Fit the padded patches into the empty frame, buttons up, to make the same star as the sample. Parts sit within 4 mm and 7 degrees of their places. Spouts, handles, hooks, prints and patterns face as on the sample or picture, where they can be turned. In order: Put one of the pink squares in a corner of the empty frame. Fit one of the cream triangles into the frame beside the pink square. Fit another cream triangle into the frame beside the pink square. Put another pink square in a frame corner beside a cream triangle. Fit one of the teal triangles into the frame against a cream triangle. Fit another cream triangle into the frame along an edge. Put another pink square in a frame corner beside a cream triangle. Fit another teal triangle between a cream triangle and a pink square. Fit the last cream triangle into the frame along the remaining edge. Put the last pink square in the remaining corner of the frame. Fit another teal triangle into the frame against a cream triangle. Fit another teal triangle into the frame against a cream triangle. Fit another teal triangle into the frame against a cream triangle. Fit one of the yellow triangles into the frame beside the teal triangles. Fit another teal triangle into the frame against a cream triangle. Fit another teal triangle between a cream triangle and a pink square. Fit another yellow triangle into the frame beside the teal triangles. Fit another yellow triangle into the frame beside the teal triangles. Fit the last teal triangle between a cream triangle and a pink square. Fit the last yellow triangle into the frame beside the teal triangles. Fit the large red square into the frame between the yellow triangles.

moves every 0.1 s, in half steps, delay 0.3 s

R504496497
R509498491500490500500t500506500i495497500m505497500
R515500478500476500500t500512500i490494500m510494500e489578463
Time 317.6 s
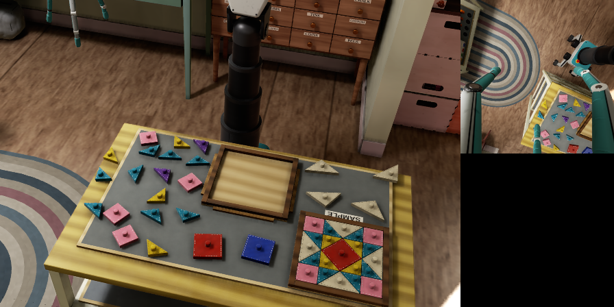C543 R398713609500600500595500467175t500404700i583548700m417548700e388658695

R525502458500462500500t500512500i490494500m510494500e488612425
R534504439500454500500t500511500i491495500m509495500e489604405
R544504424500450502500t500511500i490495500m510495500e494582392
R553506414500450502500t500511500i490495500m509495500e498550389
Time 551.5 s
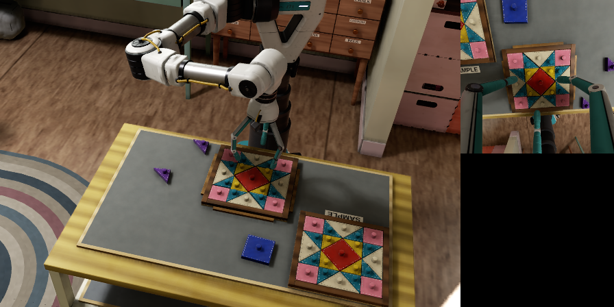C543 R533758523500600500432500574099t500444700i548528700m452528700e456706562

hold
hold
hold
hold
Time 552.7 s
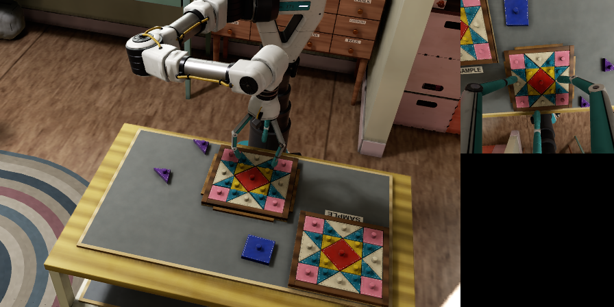C543 R533756523500600500433500574100t500444700i549528700m451528700e456703562

done
